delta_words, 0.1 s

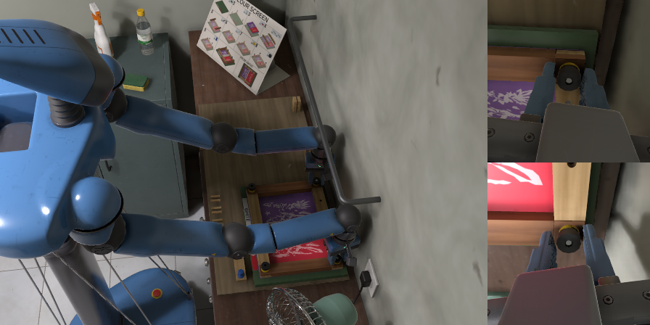R 288 1471 822, 0 100 0, 94 0 33, 33. L 249 1471 1126, -1 100 0, 100 1 -2, 31. Base. Camera 1547, 0 77 63, 100 0 0

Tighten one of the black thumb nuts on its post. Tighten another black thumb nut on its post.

R right 0 tipaway 0 close 12 L away 1 tipaway 0 close 10 B500500500
